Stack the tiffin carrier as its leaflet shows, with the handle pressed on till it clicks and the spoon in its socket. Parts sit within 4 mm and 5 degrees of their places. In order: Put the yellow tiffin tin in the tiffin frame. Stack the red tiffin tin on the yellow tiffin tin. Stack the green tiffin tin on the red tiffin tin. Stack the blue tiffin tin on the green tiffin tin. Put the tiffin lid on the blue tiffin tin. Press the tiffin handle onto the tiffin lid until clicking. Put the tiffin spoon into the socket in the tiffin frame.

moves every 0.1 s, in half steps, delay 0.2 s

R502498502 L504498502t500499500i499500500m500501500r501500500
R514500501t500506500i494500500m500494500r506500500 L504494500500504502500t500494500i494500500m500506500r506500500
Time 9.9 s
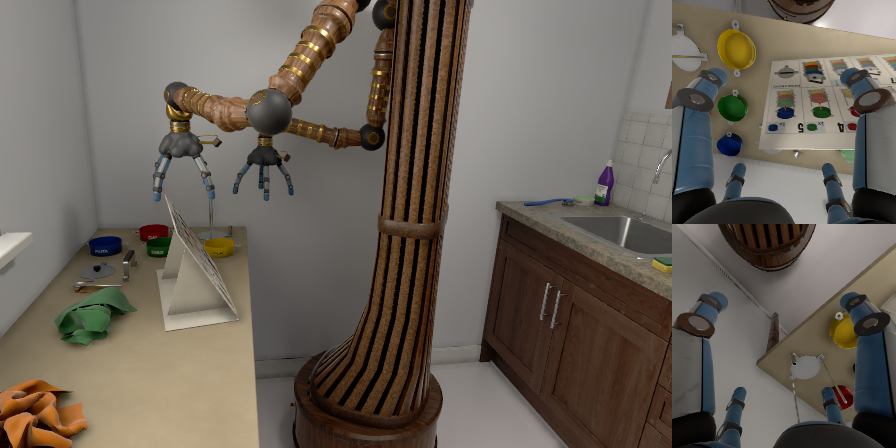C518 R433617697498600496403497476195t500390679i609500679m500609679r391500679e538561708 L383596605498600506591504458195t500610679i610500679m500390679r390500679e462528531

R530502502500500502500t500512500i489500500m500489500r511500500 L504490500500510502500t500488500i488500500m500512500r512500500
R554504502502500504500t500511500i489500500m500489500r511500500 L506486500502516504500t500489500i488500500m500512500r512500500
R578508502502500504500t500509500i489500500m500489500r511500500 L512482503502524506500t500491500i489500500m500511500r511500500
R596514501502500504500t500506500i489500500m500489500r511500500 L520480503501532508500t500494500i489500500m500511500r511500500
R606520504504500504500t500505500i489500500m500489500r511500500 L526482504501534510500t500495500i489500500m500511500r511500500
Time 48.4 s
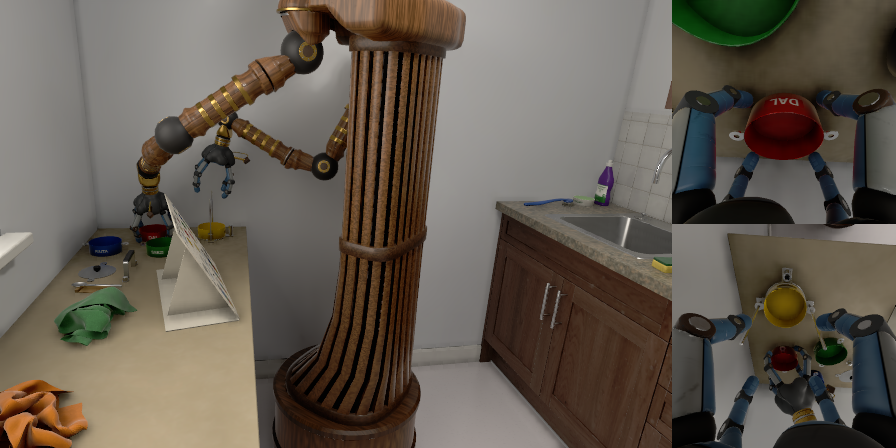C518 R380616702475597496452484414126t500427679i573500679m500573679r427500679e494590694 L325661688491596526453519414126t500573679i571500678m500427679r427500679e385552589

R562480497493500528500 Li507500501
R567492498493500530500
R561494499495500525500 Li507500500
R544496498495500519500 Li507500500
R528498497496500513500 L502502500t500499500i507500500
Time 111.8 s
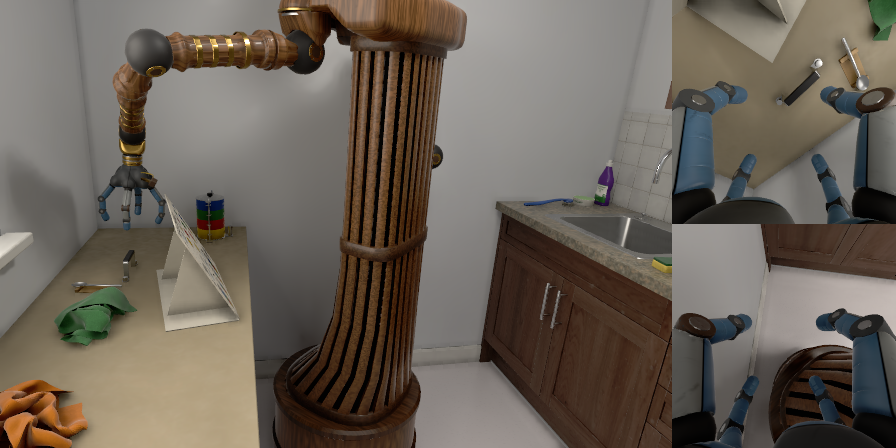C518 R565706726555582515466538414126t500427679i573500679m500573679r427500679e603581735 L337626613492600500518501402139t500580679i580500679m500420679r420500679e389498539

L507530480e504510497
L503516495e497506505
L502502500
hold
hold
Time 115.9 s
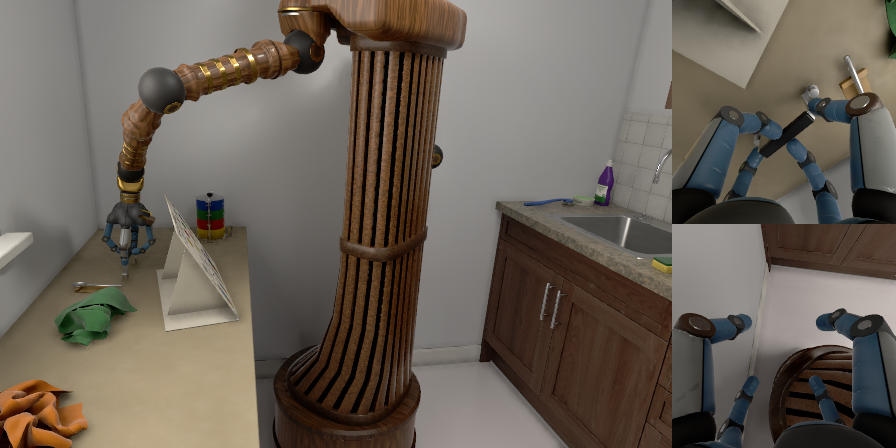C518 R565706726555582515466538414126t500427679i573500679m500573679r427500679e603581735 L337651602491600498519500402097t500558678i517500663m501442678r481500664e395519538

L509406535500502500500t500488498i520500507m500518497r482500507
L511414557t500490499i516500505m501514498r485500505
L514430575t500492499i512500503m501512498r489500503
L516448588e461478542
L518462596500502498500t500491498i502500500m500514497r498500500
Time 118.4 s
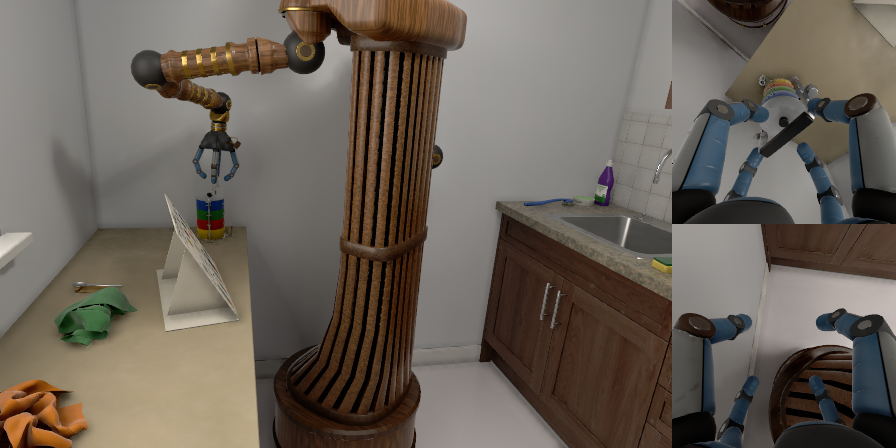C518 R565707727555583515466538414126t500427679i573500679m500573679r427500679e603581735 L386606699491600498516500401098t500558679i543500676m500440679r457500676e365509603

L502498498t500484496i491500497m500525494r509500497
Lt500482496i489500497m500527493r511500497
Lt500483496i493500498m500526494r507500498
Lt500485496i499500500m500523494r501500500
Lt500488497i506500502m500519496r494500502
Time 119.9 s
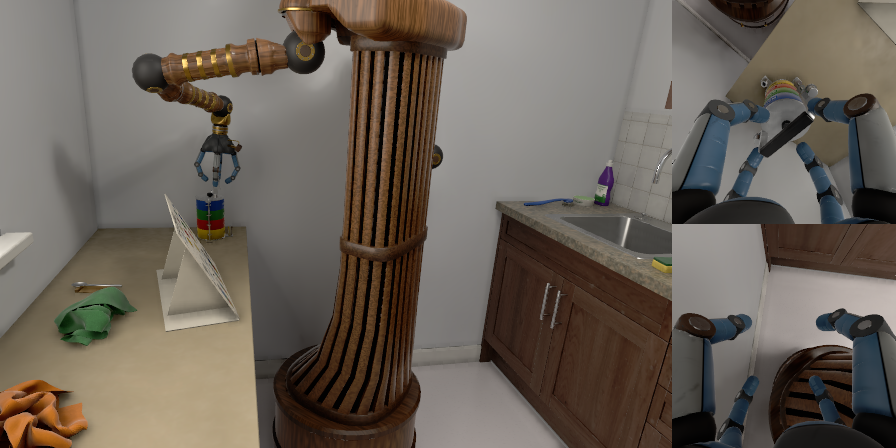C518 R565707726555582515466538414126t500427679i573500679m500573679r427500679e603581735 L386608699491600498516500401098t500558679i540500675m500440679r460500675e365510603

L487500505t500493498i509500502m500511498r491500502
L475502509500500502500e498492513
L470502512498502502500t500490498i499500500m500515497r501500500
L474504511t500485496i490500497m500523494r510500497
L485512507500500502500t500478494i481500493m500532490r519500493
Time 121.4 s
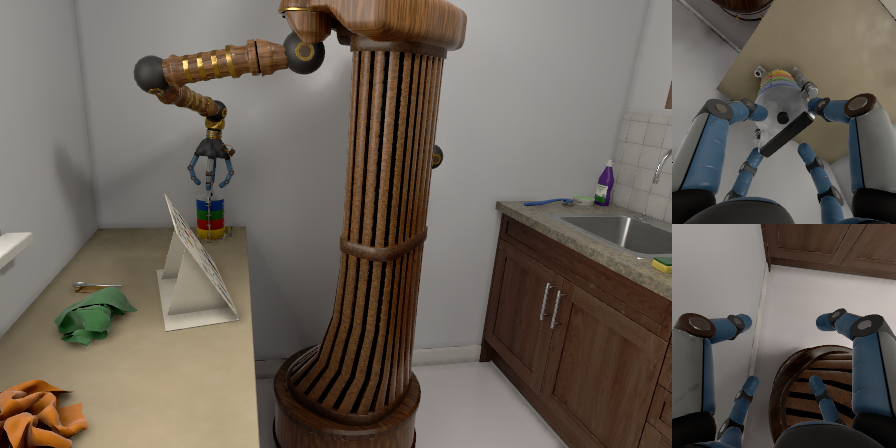C518 R565707727555582515466538414126t500427679i573500679m500573679r427500679e603581735 L379613702489599498515500401099t500559679i546500677m500440679r454500677e365512606

Li471500485r529500485
L502502500t500462486i484500492m500553477r516500492
L502510500i499500502m498554476r504500500
L502518500m498553477
L502526500
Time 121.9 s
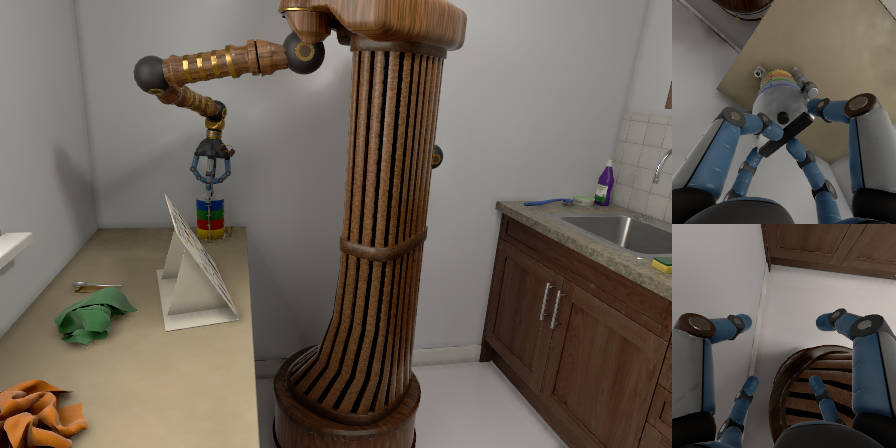C518 R565707726555582515466538414126t500427679i573500679m500573679r427500679e603581735 L379613702489599498515500401096t500557679i515500663m502441679r482500665e365512606

L502528500i497500499m499553478r506500498
hold
L502520498
L502510498
L502502498
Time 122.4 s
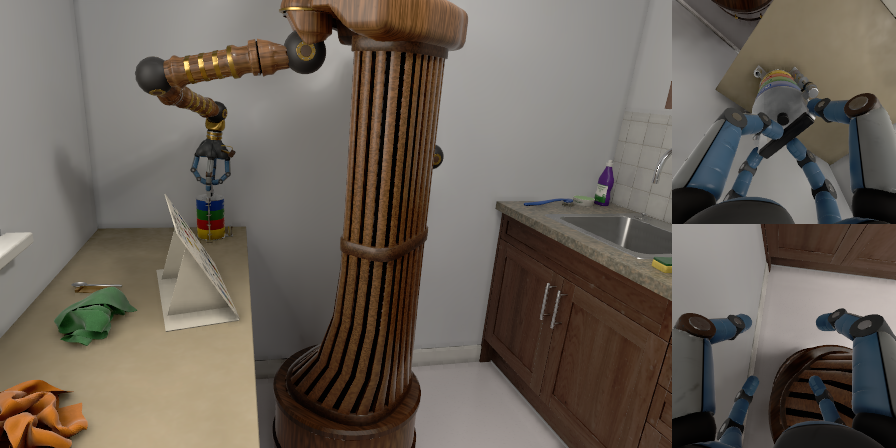C518 R565707726554583515466538414126t500427679i573500679m500573679r427500679e603581735 L379614702489599498515500401096t500557679i515500665m501441678r481500666e365513607

L502494500e498490500
L504490499
L504490499
hold
hold
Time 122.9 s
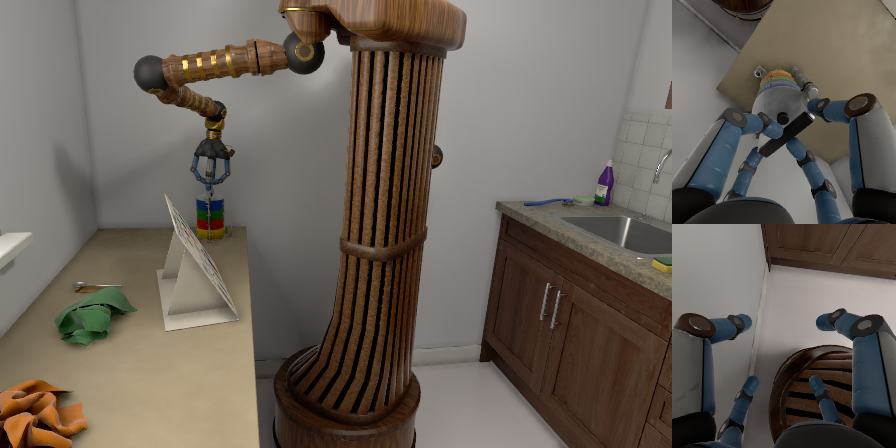C518 R565707727555582515466538414126t500427679i573500679m500573679r427500679e603581735 L379613702489599498515500401096t500557679i516500666m502441679r482500667e365511606

L504494499t500480495i498500499m499529492r503500498
L502496500t500501500i500501500m500501500r500501500
Li501500500m500499500r499500500
L504488499t500501500i502500500m500499500r499500500
L504470499t500501500i502500500m500498500r498499500
L502456498500498500500t500502500i503500501m500498500r497500500
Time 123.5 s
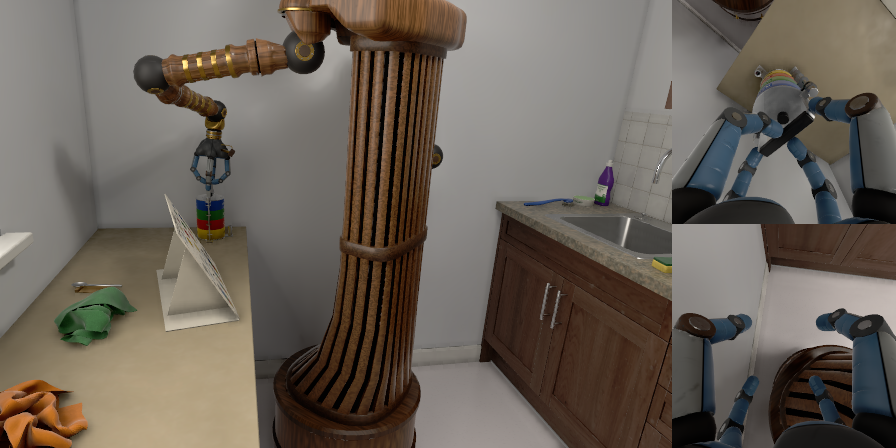C518 R565706726555582515466538414126t500427679i573500679m500573679r427500679e603581735 L379613702489599498515500401100t500560679i516500666m502440679r480501668e365511606

L499454496502484500500t500508500i520500507m499492500r480500506
L499460494502470500500t500513500i537500511m499488500r464500510
L494468491504464499500t500512500i543500511m499488500r460500510e500492488
L489476484504464499500t500506499i533500506m499494499r470500505
L486482478502462500500t500500499i519500503m499499500r483500502
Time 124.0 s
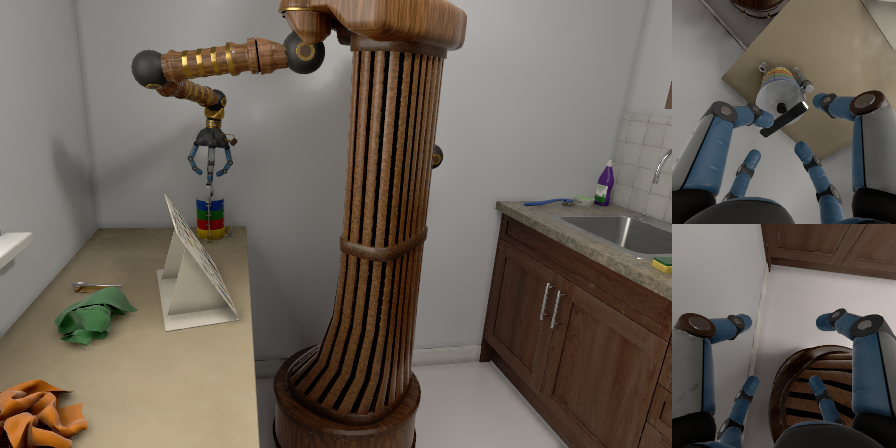C518 R565707727555582515466538414126t500427679i573500679m500573679r427500679e603581735 L379603701490599498526501404115t500567679i533500672m501433679r464500673e365508604

L485488472502462498500t500497500i509500501m499503500r492500501
L480492467502462500500t500496500i505500500m500504500r496500500
L475498462502462500500m500504500r498500500
L471506455502464500500t500498500e509510451
L466512449502464500500r499500500e511508449
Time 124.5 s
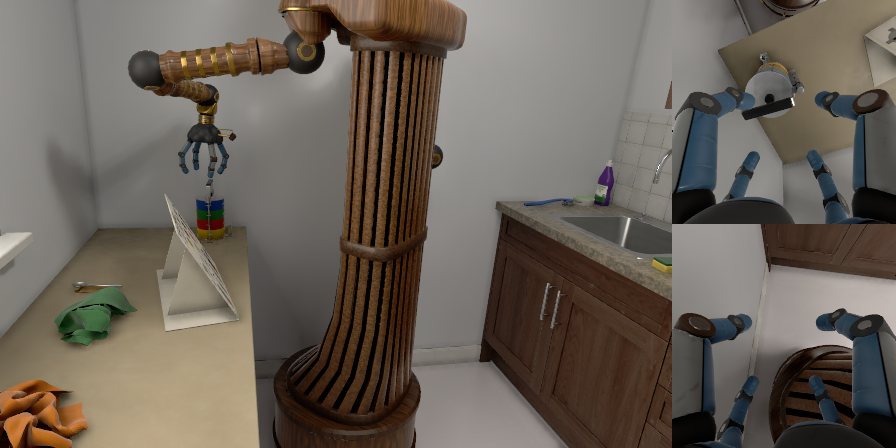C518 R565707726555582515466538414126t500427679i573500679m500573679r427500679e603581735 L374598694491600497562503422121t500570679i568500679m500429679r433500679e366508596

L466516449502462500500e513512449
L467518451502462500500e515516448
L467518451502462502500e516518454
L469516453502462502500e516516456
L471516455502464500500
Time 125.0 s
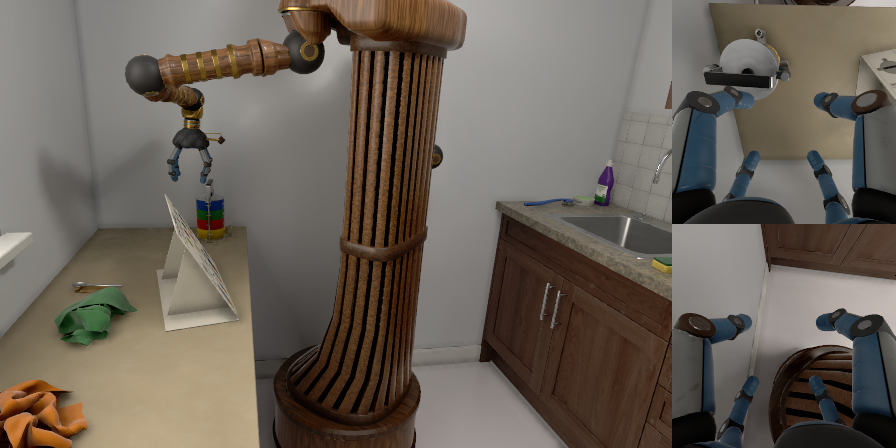C518 R565707726555582515466538414126t500427679i573500679m500573679r427500679e603581735 L364603681493600497586504449118t500569679i569500679m500431679r432500679e369512582

L471516455502464500500
L469516455502462500500
L469516455502462502500
L471516455502462502500e520516464
L471516455502462500500e518512468
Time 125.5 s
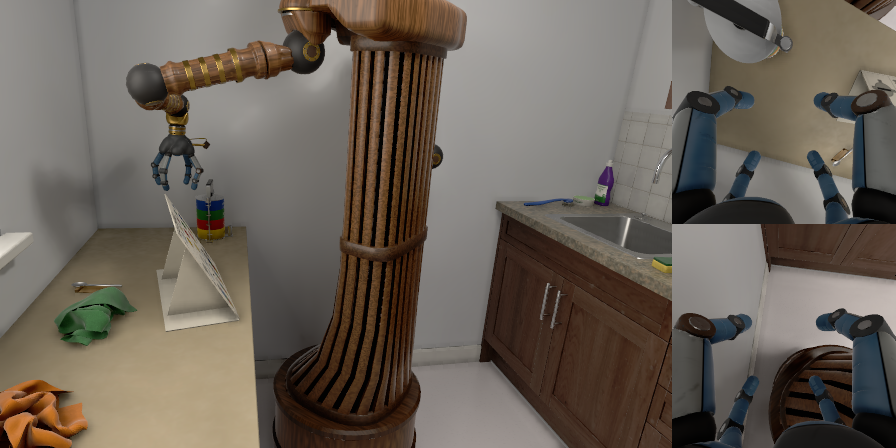C518 R565707726555582515466538414126t500427679i573500679m500573679r427500679e603581735 L355608668495600497598505483118t500569679i569500679m500431679r432500679e375517570

L469516455502464500500e519516470
L471516455502464500500e521518470
L471516455502462502500e521518472
L471516455502462502500e521516472
L475516454502462500500
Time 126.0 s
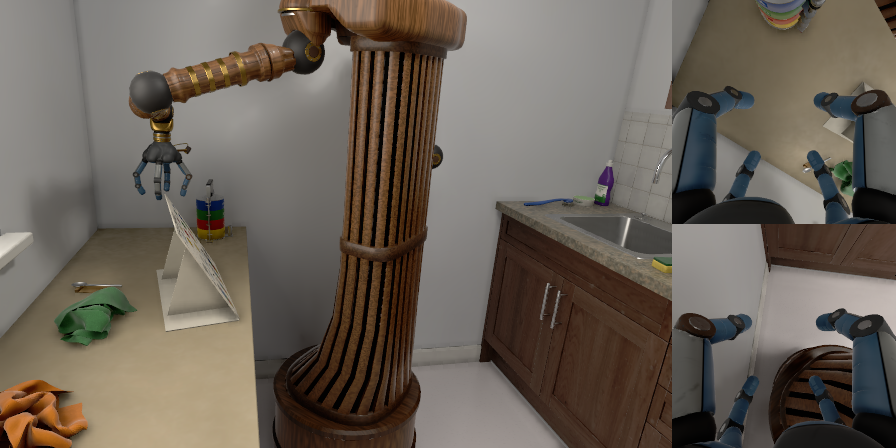C518 R565706726555582515466538414126t500427679i573500679m500573679r427500679e603581735 L347613656496600498598504519118t500569679i569500679m500431679r432500679e380522561

L477516453502464500500
L479516451502464502500
L481516451502462502500
L483516452502462500500e522514478
L483516450500462500500e521512480
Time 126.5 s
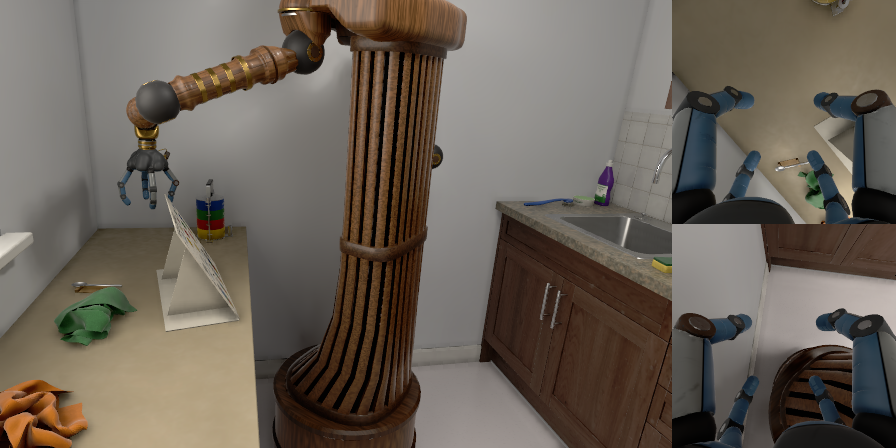C518 R565706726555582515466538414126t500427679i573500679m500573679r427500679e603581735 L340617644497600499587503549118t500569679i569500679m500431679r432500679e387528553

L485516450500462500500e523514480
L487516450500464500500e523516480
L489514449500464500500e523514480
L490514449500462500500
L492516447500462500500
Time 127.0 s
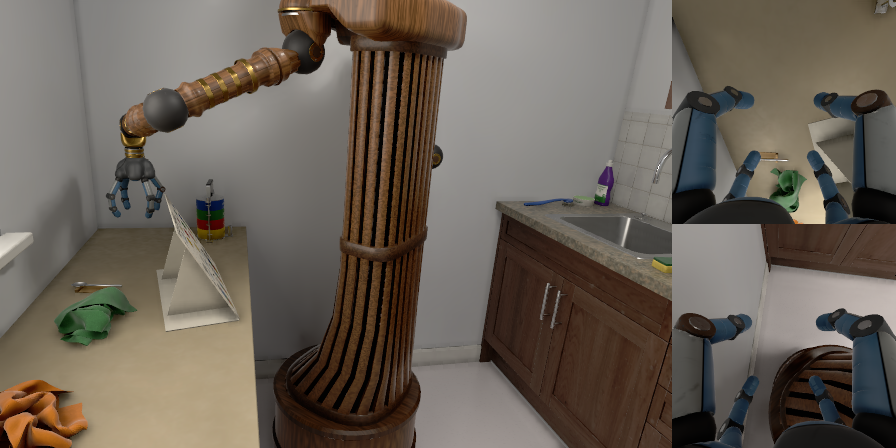C518 R565707726555582515466538414126t500427679i573500679m500573679r427500679e603581735 L335623629498600499561502579118t500569679i569500679m500431679r432500679e394532546

L494516446498462500500
L494516446498462500500
L494516446500464500500e523512483
L494516446500464500500e523510483
L494514446500462500500e524512485
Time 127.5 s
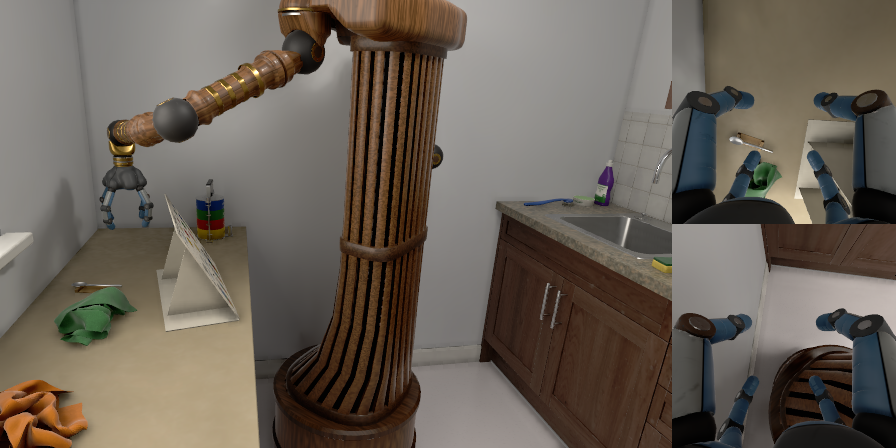C518 R565706726555582515466538414126t500427679i573500679m500573679r427500679e603581735 L332628614500600498528502596118t500569679i569500679m500431679r432500679e402537541

L496516446500462500500
L496516446498462500500
L494516446498462500500
L494514446500464500500
L494516446500464498500e517508491
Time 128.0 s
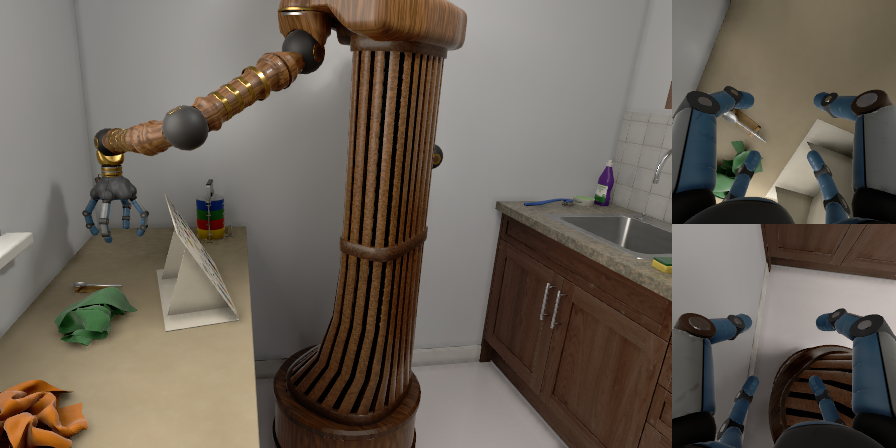C518 R565706726555582515466538414126t500427679i573500679m500573679r427500679e603581735 L330633599501600498492502600118t500569679i569500679m500431679r432500679e409541537

L494516446500462500500
L494514446498462500500
L494514446498462500500
L494516446500464500500e515510495
L496516446500464500500e513508495
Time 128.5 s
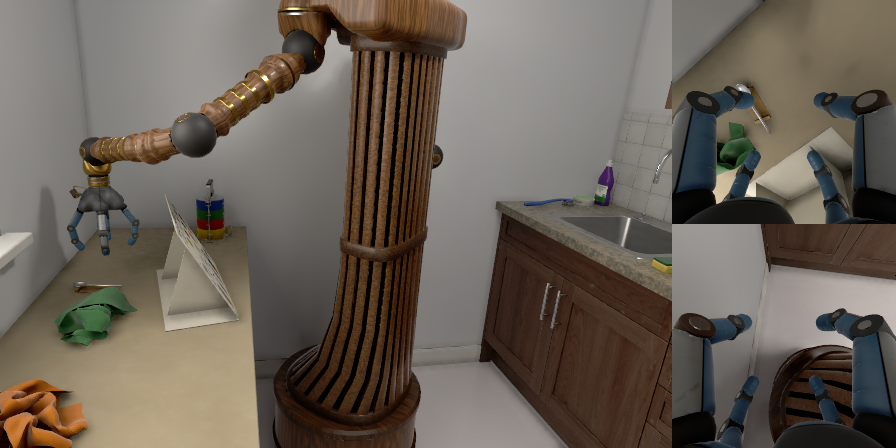C518 R565706726555582515466538414126t500427679i573500679m500573679r427500679e603581735 L328637585502600499460502592118t500569679i569500679m500431679r432500679e414545535

L494514446500462500500e512510498
L495514450500464500500e510510500
L497512460498472500500
L499506474498482500500
L500502488500490500500
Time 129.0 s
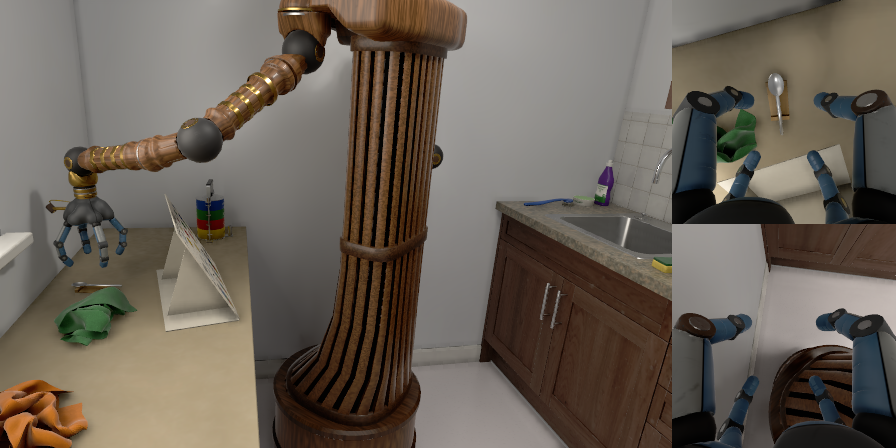C518 R565706726555582515466538414126t500427679i573500679m500573679r427500679e603581735 L326642570504600501431502572118t500569679i569500679m500431679r432500679e418548534

L501498496
hold
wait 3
L502496502
L503496504
hold
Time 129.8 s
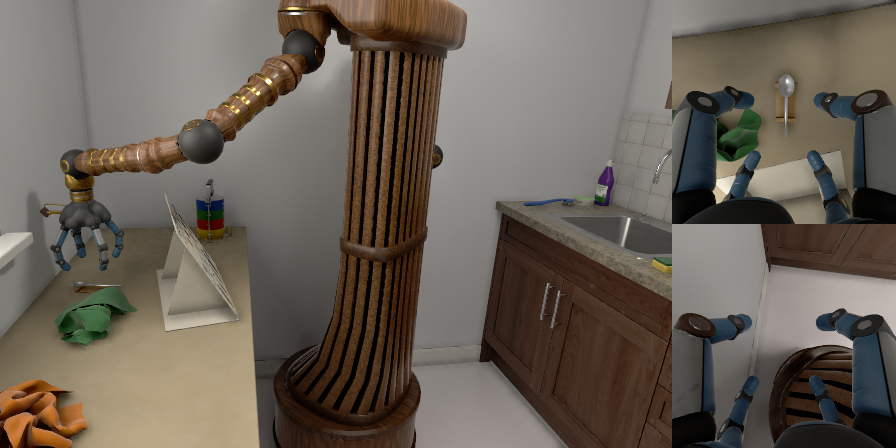C518 R565706726555582515466538414126t500427679i573500679m500573679r427500679e603581735 L325643566504600501425502566118t500569679i569500679m500431679r432500679e419549534

hold
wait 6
L500506500t500494500i494500500m500506500r506500500
L500516502t500489500i489500500m500511500r511500500
L500522502498502502500t500488500i488500500m500512500r512500500
L500522502t500488500i488500500m500512500r512500500
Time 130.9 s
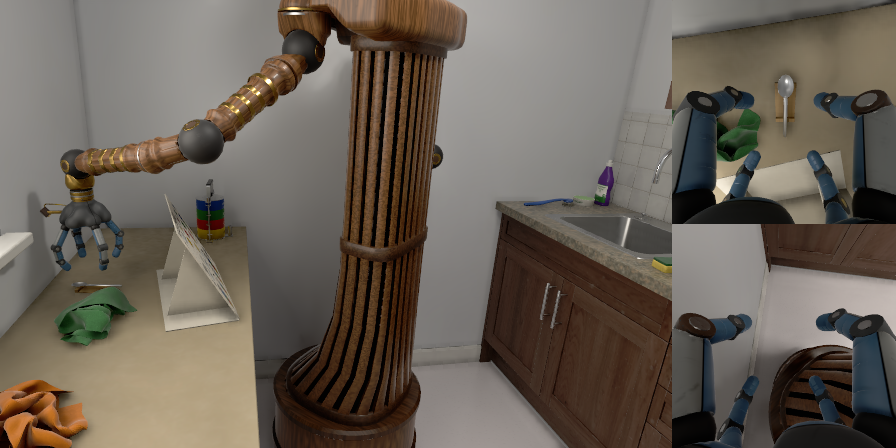C518 R565706726555582515466538414126t500427679i573500679m500573679r427500679e603581735 L325644567504600501425502566116t500568679i568500679m500432679r432500679e419549535

L500522502t500488500i488500500m500513500r512500500
L500522502t500488500i488500500m500513500r512500500
L500522502t500488500i488500500m500513500r512500500e491504508
L500522502t500488500i488500500m500513500r512500500
L500522500t500488500i488500500m500513500r512500500
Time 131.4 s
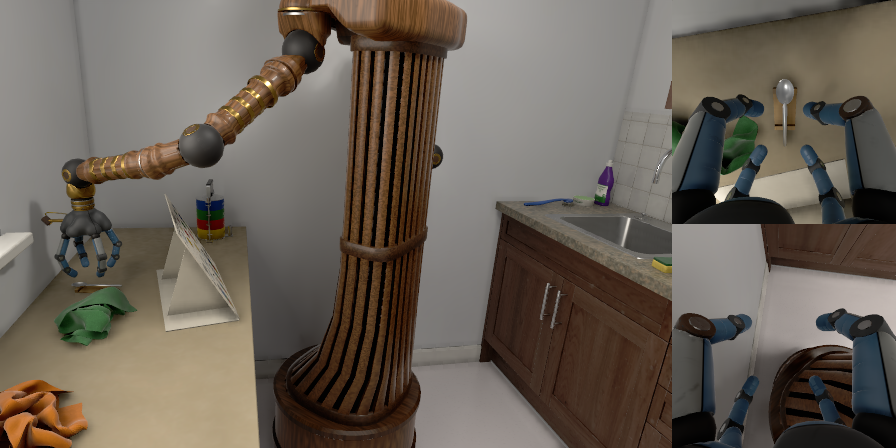C518 R565706726555582515466538414126t500427679i573500679m500573679r427500679e603581735 L324651567503600500425502566078t500548679i550500679m500450679r451500679e418552537

L500522502t500488500i488500500m500513500r512500500
L502520500t500495500i488500500m500506499r511500500
L502520500t500495500i495500500m500507499r506500500
L502522502t500499500i498500500m500502500r502500500
L502522502t500493497i491500496m500511496r509500496
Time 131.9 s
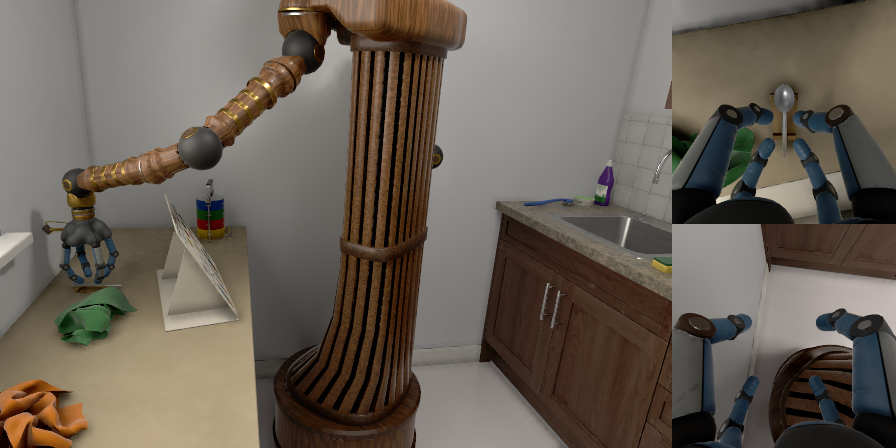C518 R565706726555582515466538414126t500427679i573500679m500573679r427500679e603581735 L324657567503600500425502566043t500531679i533500679m500468679r467500679e417554540

L502520500t500498500i497500500m500502500r502500500
L502518500t500495497i491500496m500508496r509500496
L502510502t500490495i485500492m500515492r516500492e494498503
Lt500501501i502500501m500497501r498500501
Lm500493504
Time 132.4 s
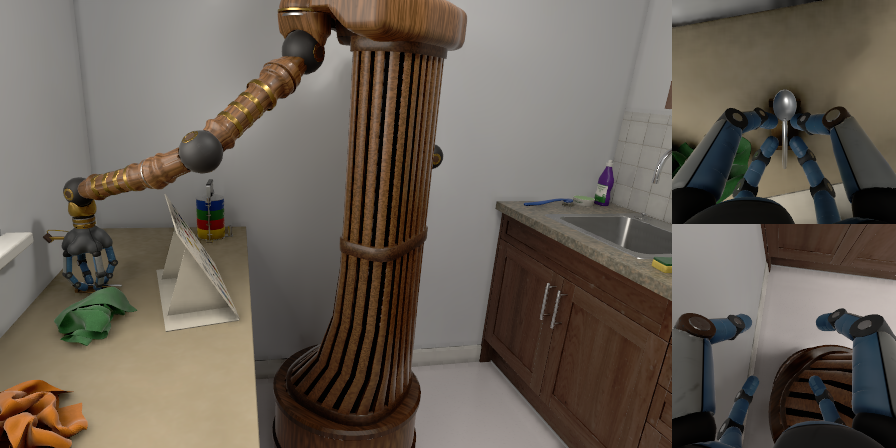C518 R565706726555582515466538414126t500427679i573500679m500573679r427500679e603581735 L324664567503600500425502566032t500526678i526500678m500475677r474500678e416557543

Li511500506m500488506r487500506
Lr494500502
Lt500502501i502500501m500499501r498500501
Lt500502501
Lr501500500
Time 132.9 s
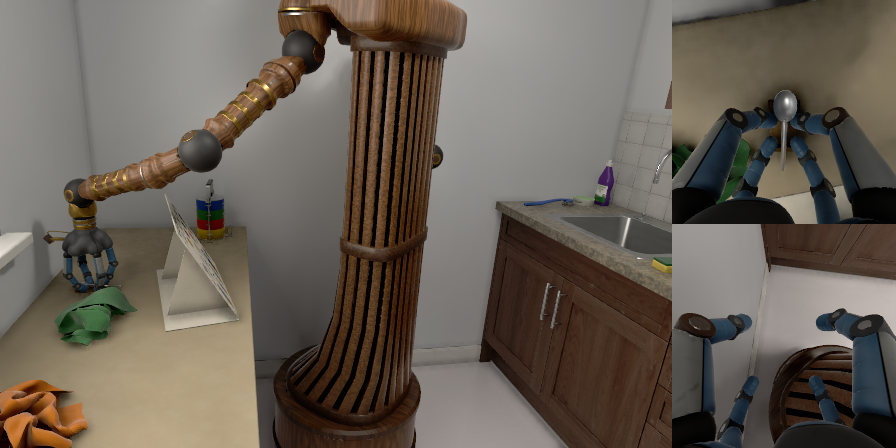C518 R565706726555582515466538414126t500427679i573500679m500573679r427500679e603581735 L324664567503600500425502566034t500526678i527500678m500472679r472500679e416556543

Lt500498501i498500501m500503500r503500500
Lt500492501i492500501m500509500r509500500
Lt500488500i488500500m500513500r512500500
Lt500493499i493500499m500507499r507500499
Lt500495497i492500496m500508496r507500496
Lt500493496i490500494m500510494r510500494
Lt500492496i488501494m500511494r511500494
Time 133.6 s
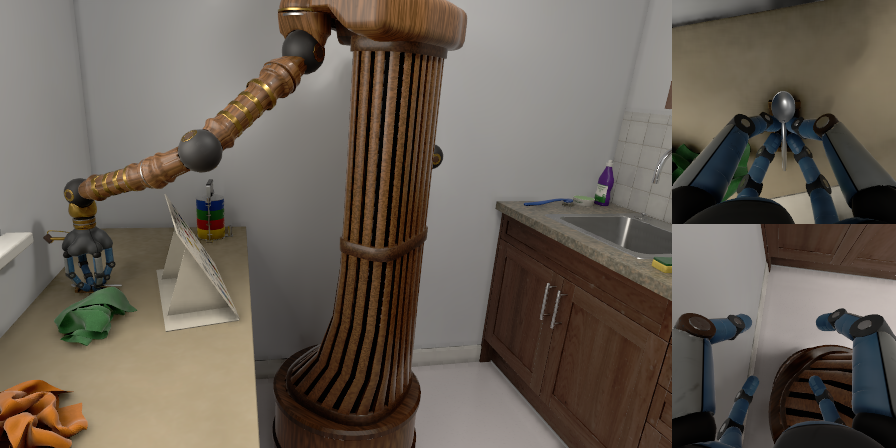C518 R565707726555582515466538414126t500427679i573500679m500573679r427500679e603581735 L324664567503600500425502566016t500518679i518500679m500482679r481500679e416556543

hold
L504494501m498508496r508498497
L505482503i491504495r507497497
L505468505502504502500m497508496
L507460517507514507500r506496497
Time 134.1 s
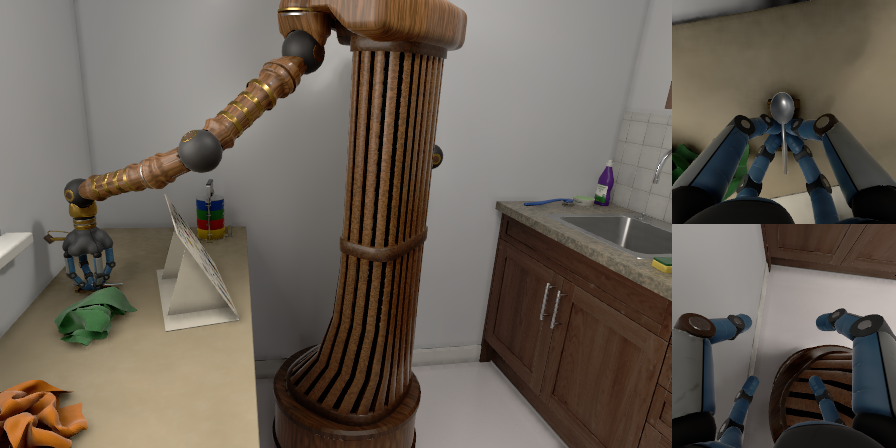C518 R565706726555582515466538414126t500427679i573500679m500573679r427500679e603581735 L324664568503600500425502566010t500515678i516498678m502485677r485502677e416556543

L514458530510522510500
L517456537515526514500
L518454541517528515500i491505495e541498470
L520454541517530515500e539496470
L520454541517530513500e536498477
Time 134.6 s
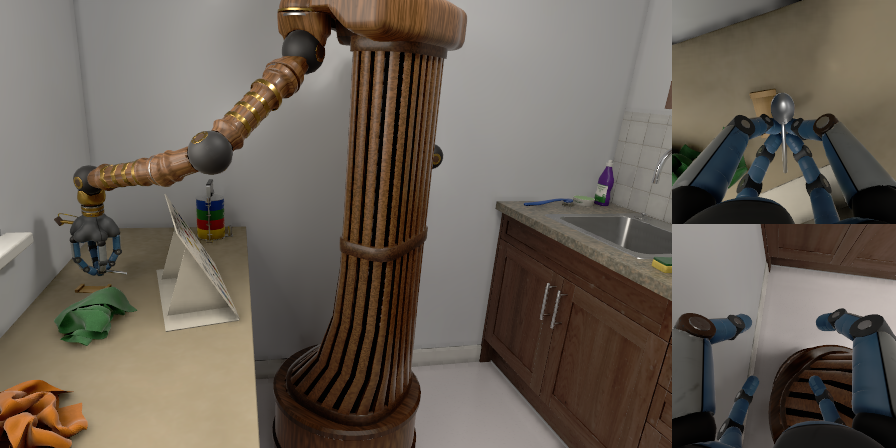C518 R565706726555582515466538414126t500427679i573500679m500573679r427500679e603581735 L326655574496600507436492576010t500515678i516498677m502485677r485502677e424556536

L515460536514526512500t500493496i491506495m496508496r507495496e531500482
L512466530514522510500e524500487
L508476521510516508500e517502491
L506484513507510505500
Li491507495
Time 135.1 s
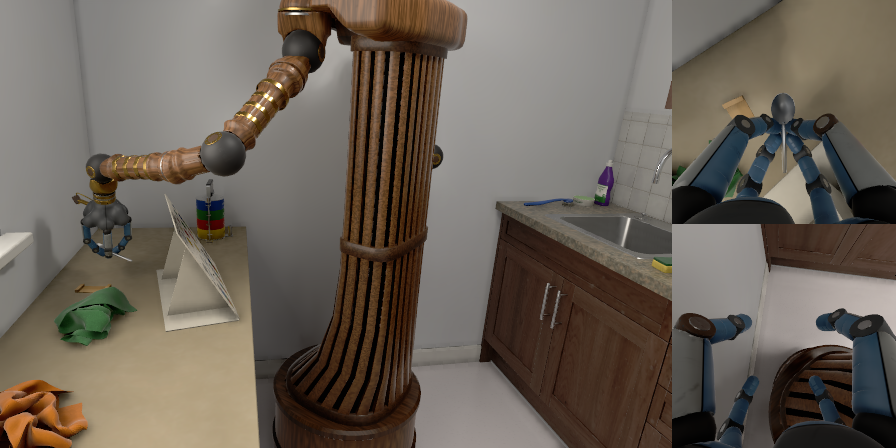C518 R565706726555582515466538414126t500427679i573500679m500573679r427500679e603581735 L330643585487596523461473588011t500515677i516499677m502485677r485501677e433555530

hold
hold
Le495488495
Le485466483
Lt501494497i491507495m495508496r506494497e477450476
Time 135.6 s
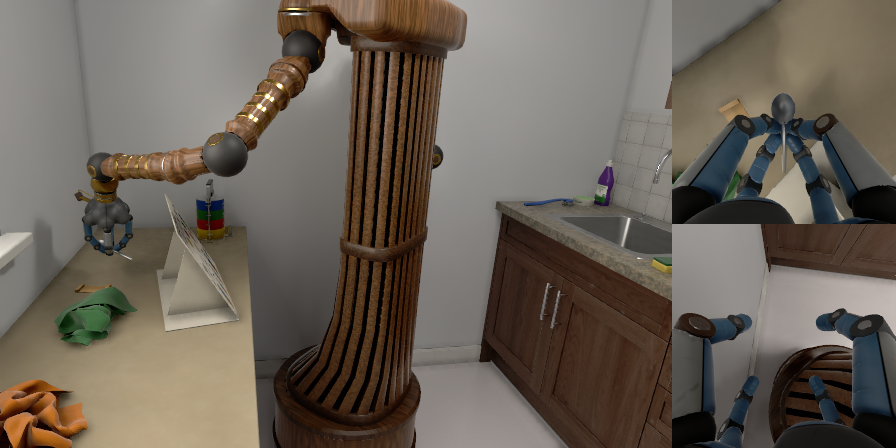C518 R565706726555582515466538414126t500427679i573500679m500573679r427500679e603581735 L330642586487596526464471589011t500515677i516499677m502485677r485501677e435555529

Le475446476
L502496502e474446478
Le474444480
Le471444485
Le470444489
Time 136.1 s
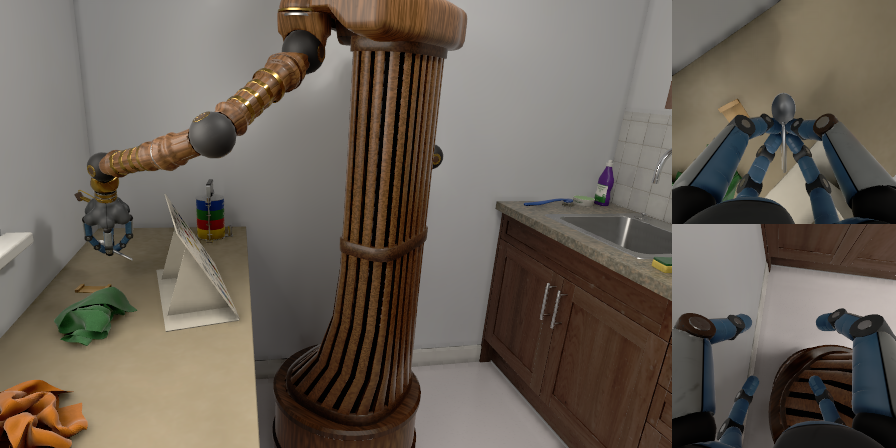C518 R565707726555582515466538414126t500427679i573500679m500573679r427500679e603581735 L330642586486596526464471589011t500515678i516499677m501485678r485501677e429543524

Le470446491
Lt501493496m494508496e468444494
Le467446498
Le466448502
Le468450504
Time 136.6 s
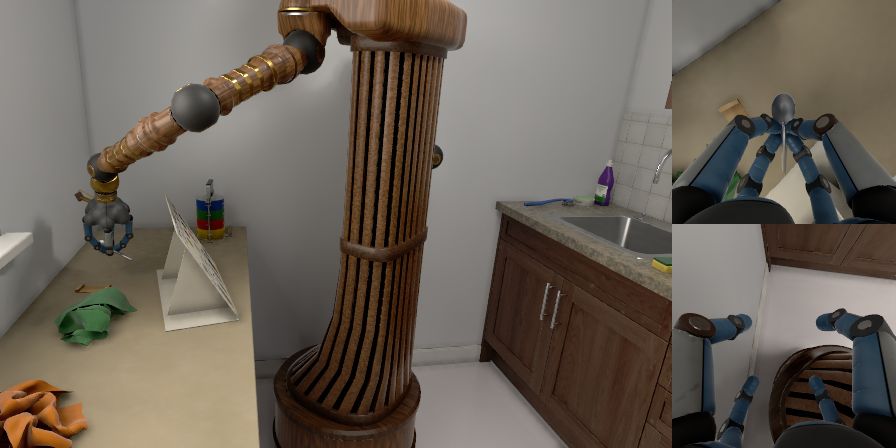C518 R565707726555582515466538414126t500427679i573500679m500573679r427500679e603581735 L330642586486596526464471589011t500515678i516499677m501485678r485501677e420528521

Le467450506
Le469450508
Le466452512
Le468454514
Lt501493496r507493496e465456519
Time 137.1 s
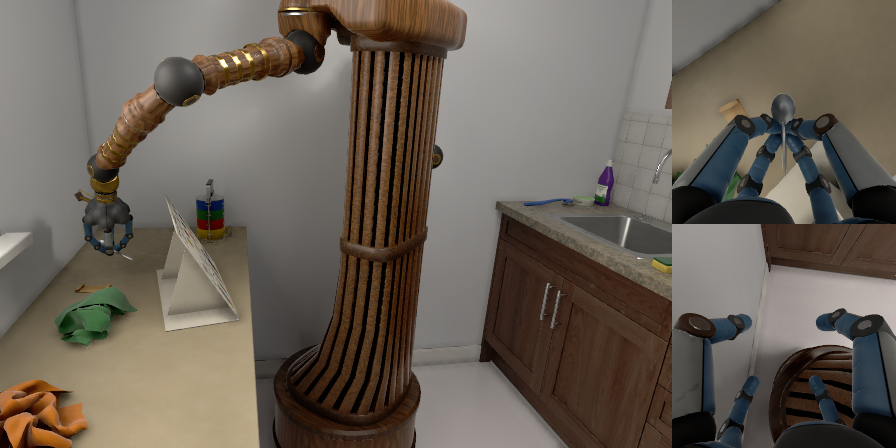C518 R565706726555582515466538414126t500427679i573500679m500573679r427500679e603581735 L330642586486596526464471588011t500515678i516499677m501485678r485501677e411514522

Le465456521
Le469462520
Le470464522
Le473464521
L505492503502504502500
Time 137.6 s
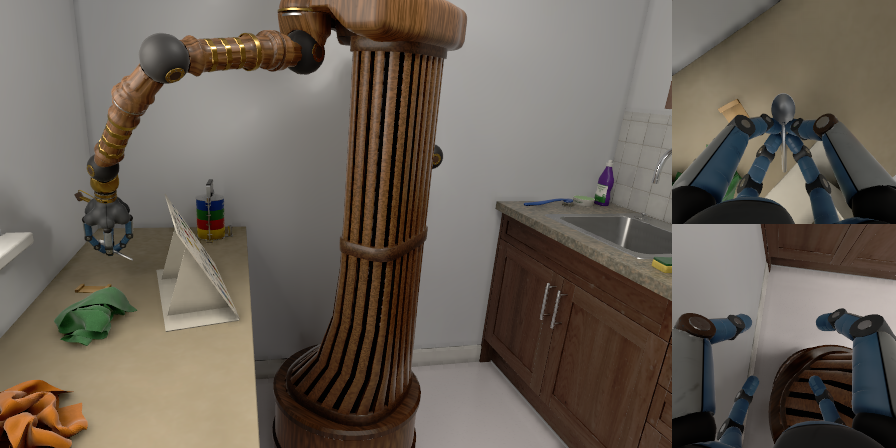C518 R565707726555582515466538414126t500427679i573500679m500573679r427500679e603581735 L330642586486596526464471588011t500515677i516499677m501485678r485501677e402501527

L505488507503508504500
L509480515507512507500t501493496m493508495e530518474
L509468525510518510500t501493496e546526463
L512460530512526512500t501493496e550526462
L509452537517528515500t501493496e545520467
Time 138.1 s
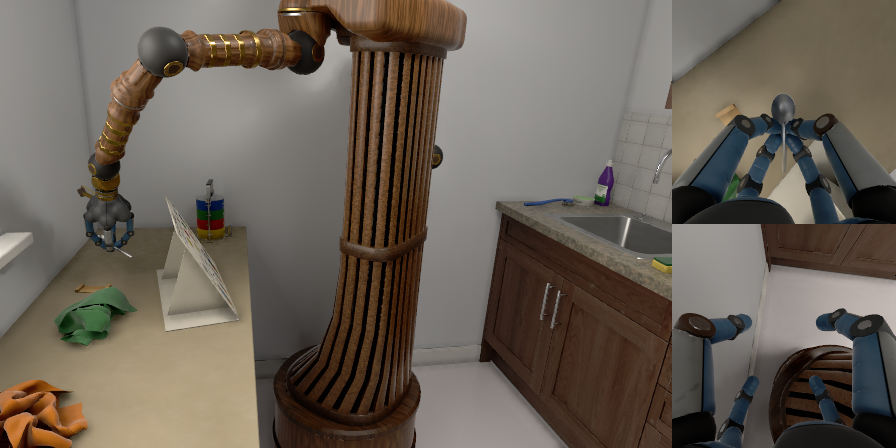C518 R565707726555582515466538414126t500427679i573500679m500573679r427500679e603581735 L330640588485594529469467589011t500515677i516499677m501485678r485501677e401498527

L511442547521524516500t501493496e554528463
L508426555526520518500t501493496e558524463
L507418558528518517500t501493496e557528467
L505416560528518517500t501493496e560542471
L501414559530518517500t501493496e559556477
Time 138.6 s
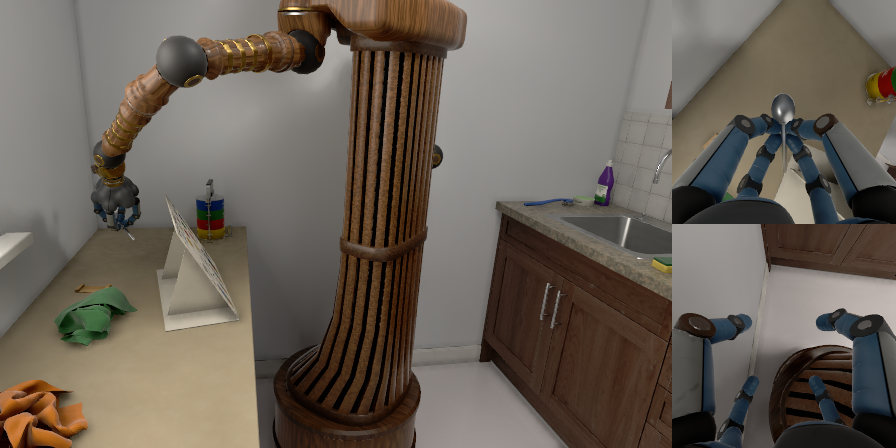C518 R565706726555582515466538414126t500427679i573500679m500573679r427500679e603581735 L332625600481586548495451587011t500515677i516499677m501484678r485501677e414503518

L498414557530518517500t501493496
L496414556528518519500t501493496
L495416558530518519500t501493496
L495420560530518517500t501493496
L494424564530518517500t501493496e512570518
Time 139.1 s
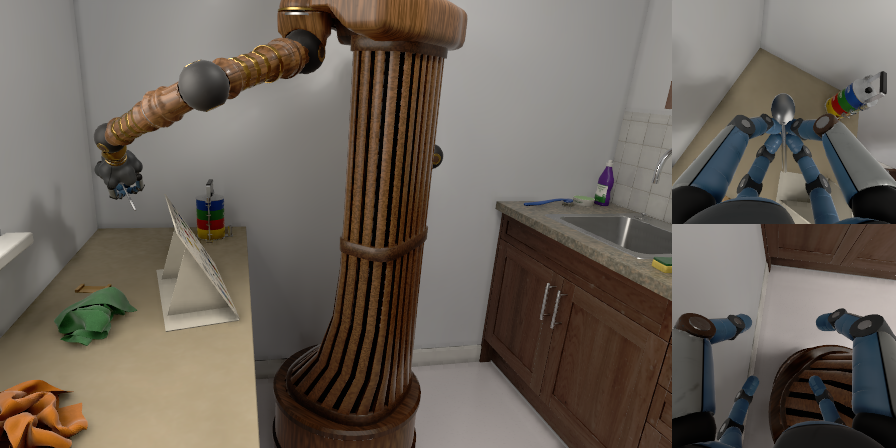C518 R565706726555582515466538414126t500427679i573500679m500573679r427500679e603581735 L331599618478565573522431569011t500515677i516499677m501484678r485501677e427515513

L493434571530518517500t502493496e501574528
L494446574530516517500t502493496
L493456585527502513500t502493496
L491464595523486506500t502493496m493508496
L493476603522478500500t502493496e491542528
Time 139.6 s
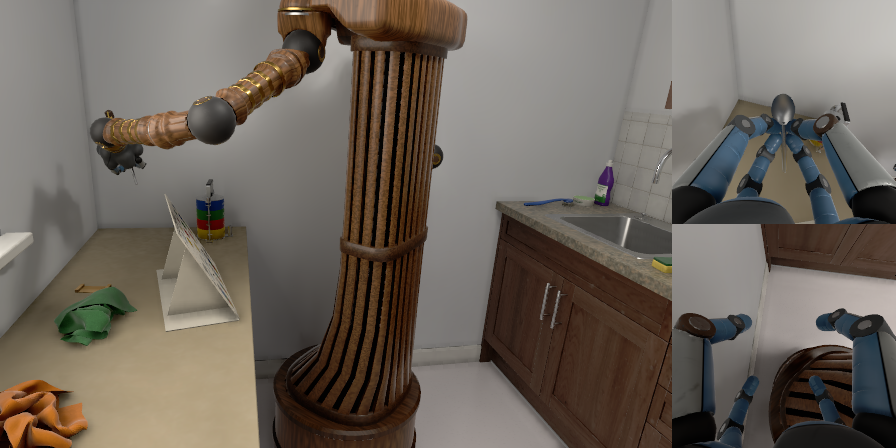C518 R565706726555582515466538414126t500427679i573500679m500573679r427500679e603581735 L329580637482541589542421545011t500515677i516499677m501484678r485501677e430534519

L497490604522474498500t502493496e487538529
L510502606522470500500t502493496e489536528
L523508603524470500500t502493496e482524526
L536508585515476495500t502493496e457472510
L544508563504484491500t502493496e427416499
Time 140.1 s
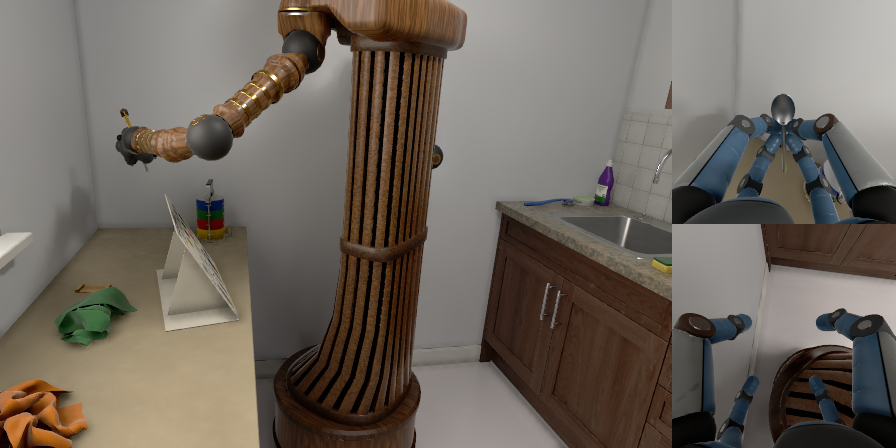C518 R565706726555582515466538414126t500427679i573500679m500573679r427500679e603581735 L327576665462522590534413536011t500515677i516499677m501484678r485501677e426545527

L548504550501488492500t502494496e413396504
L558510548498486490500t502494496e412402518
L577512553498486488500t502494496
L593514552495486487500t502493497
L600516546495486487500t502493497
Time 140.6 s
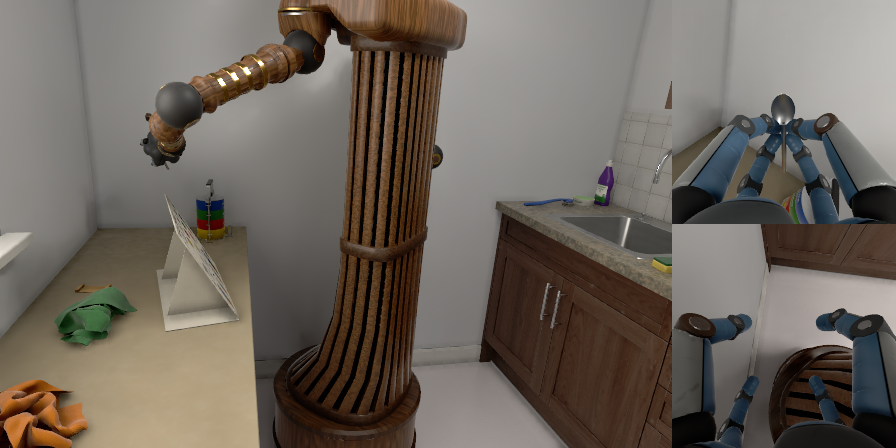C518 R565707726555582515467538414126t500427679i573500679m500573679r427500679e603581735 L337578680451521585523410536011t500515677i515499677m501484678r485501677e408527530

L603516542495486487500t502493497
L603516540495488485500t502494496e456512557
L601514540493488485500t502494496e470540556
L601514542495486487500t502494496
L602514544495486487500t502494496
